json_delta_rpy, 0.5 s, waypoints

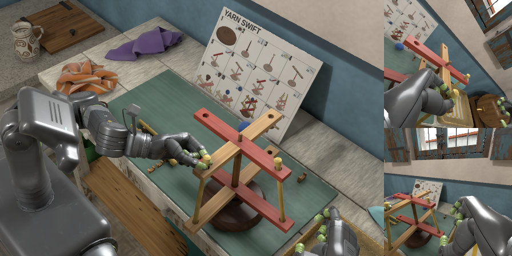R 384 -387 325, 13 69 -71, 94 14 31, 33, tips 15 13 110, 15 80 110, 7 43 74, -10 40 66, -21 39 60. L 378 -105 293, 12 -98 -14, -97 -15 22, 0, tips 16 -36 124, 16 -57 126, 7 -45 63, -10 -43 56, -22 -42 51. Base. Camera -108 -576 1119, 48 50 -72, 73 -69 0

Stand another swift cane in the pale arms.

{"right": {"position": {"x": 0.0, "y": -0.5, "z": 0.1}, "thumb": {"thumb_x": -0.5, "thumb_y": -0.8, "thumb_z": 0.4}, "index": {"index_x": 0.7, "index_y": 0.3, "index_z": 0.5}, "middle": {"middle_x": 0.0, "middle_y": 0.7, "middle_z": -0.7}, "ring": {"ring_x": 0.1, "ring_y": -0.4, "ring_z": -0.6}, "little": {"little_x": 0.2, "little_y": 0.1, "little_z": 0.0}}, "left": {"position": {"x": -0.1, "y": 5.6, "z": 0.2}, "rotation": {"roll": 0.7, "pitch": 0.0, "yaw": -0.9}, "thumb": {"thumb_x": 1.8, "thumb_y": -14.2, "thumb_z": -4.9}, "index": {"index_x": 2.1, "index_y": 13.2, "index_z": -4.7}, "middle": {"middle_x": 0.0, "middle_y": 0.0, "middle_z": -0.1}, "ring": {"ring_x": -0.1, "ring_y": 0.6, "ring_z": 0.3}, "little": {"little_x": 0.5, "little_y": 0.4, "little_z": 0.3}}, "base": {"forward": -0.1, "left": -0.1, "turn_left": 0.0}}
